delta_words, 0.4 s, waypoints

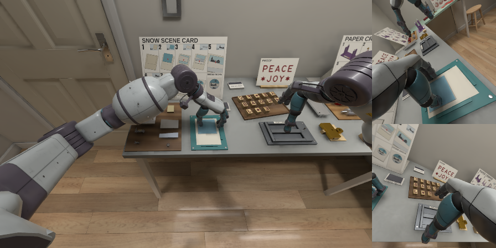R 363 400 380, 0 100 0, 29 0 96, 119, tips 21 -14 152, 30 130 154, 6 130 155. L 111 528 439, 2 100 -1, -100 2 0, 60, tips 21 -16 154, 33 -96 155, 9 -97 155. Base. Head 17 51. Camera 557, 0 77 64, 100 0 0

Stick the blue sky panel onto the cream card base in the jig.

R down 1 L right 2 up 8 tipaway 0 open 1t500498500i501496501m500500500 B500500500
